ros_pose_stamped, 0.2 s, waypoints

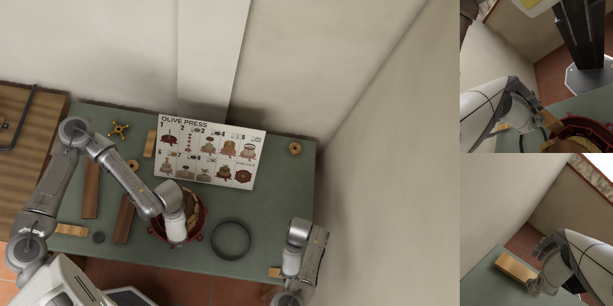R 604 -436 68, 0 0 -100, -89 -46 0, 48, tips 13 19 134, 26 83 135, 7 83 135, -11 44 71. L 439 -31 234, 25 1 -97, 68 71 18, 5, tips 16 -37 134, 26 -58 136, 7 -59 135, -11 -47 60. Base. Camera 110 -270 1769, 41 16 -90, 56 -82 11
right_pose: {position: {x: 0.6043, y: -0.4364, z: 0.0683}, orientation: {x: 0.854, y: -0.520, z: -0.002, w: 0.000}}
right_gripper: {position: 0.0477}
right_thumb: {thumb_x: 0.0134, thumb_y: 0.0190, thumb_z: 0.1339}
right_index: {index_x: 0.0261, index_y: 0.0828, index_z: 0.1355}
right_middle: {middle_x: 0.0069, middle_y: 0.0829, middle_z: 0.1354}
right_ring: {ring_x: -0.0107, ring_y: 0.0437, ring_z: 0.0715}
left_pose: {position: {x: 0.4387, y: -0.0305, z: 0.2339}, orientation: {x: 0.378, y: 0.917, z: 0.053, w: 0.112}}
left_gripper: {position: 0.0049}
left_thumb: {thumb_x: 0.0163, thumb_y: -0.0372, thumb_z: 0.1344}
left_index: {index_x: 0.0261, index_y: -0.0579, index_z: 0.1360}
left_middle: {middle_x: 0.0075, middle_y: -0.0588, middle_z: 0.1353}
left_ring: {ring_x: -0.0115, ring_y: -0.0468, ring_z: 0.0601}
base: {forward: 0.0000, left: 0.0000, turn_left: 0.000}

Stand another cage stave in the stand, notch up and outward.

right_pose: {position: {x: 0.6050, y: -0.4361, z: 0.0448}, orientation: {x: 0.854, y: -0.520, z: -0.002, w: 0.000}}
right_thumb: {thumb_x: 0.0133, thumb_y: 0.0191, thumb_z: 0.1339}
right_middle: {middle_x: 0.0074, middle_y: 0.0830, middle_z: 0.1353}
right_ring: {ring_x: -0.0106, ring_y: 0.0437, ring_z: 0.0715}
left_pose: {position: {x: 0.4480, y: -0.0220, z: 0.2292}, orientation: {x: 0.366, y: 0.923, z: 0.051, w: 0.110}}
left_gripper: {position: 0.0000}
left_thumb: {thumb_x: 0.0163, thumb_y: -0.0542, thumb_z: 0.1284}
left_index: {index_x: 0.0234, index_y: -0.0476, index_z: 0.1321}
left_middle: {middle_x: 0.0060, middle_y: -0.0510, middle_z: 0.1312}
left_ring: {ring_x: -0.0115, ring_y: -0.0469, ring_z: 0.0602}
